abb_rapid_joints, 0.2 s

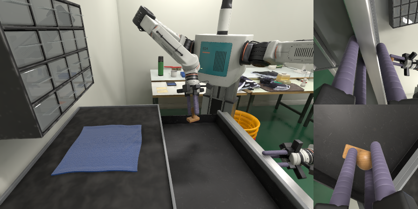R joints 123 19 56 128 57 46 -30, 472 85 997, 34 38 -86, 57 64 51, 30. L joints 115 56 -17 102 110 -105 126, 483 404 909, 70 -71 0, 0 0 100, 37. Torso joints 782. Camera 1112 405 1370, -68 -60 -43, -66 75 0
T_ROB_R: MoveAbsJ [123.0,19.1,56.3,127.8,56.9,45.6,-30.3], vmax, fine, tool0;
T_ROB_R: g_MoveTo 29.6;
T_ROB_L: MoveAbsJ [115.4,55.8,-17.4,102.2,110.2,-105.1,125.7], vmax, fine, tool0;
T_ROB_L: g_MoveTo 36.9;
Set_torso [782.4];

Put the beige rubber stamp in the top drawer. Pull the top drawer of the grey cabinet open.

T_ROB_R: MoveAbsJ [119.0,17.7,54.4,127.1,49.4,45.6,-25.8], vmax, fine, tool0;
T_ROB_R: g_MoveTo 0.0;
T_ROB_L: MoveAbsJ [115.5,55.6,-17.6,102.1,110.4,-104.8,125.6], vmax, fine, tool0;
T_ROB_L: g_MoveTo 0.9;
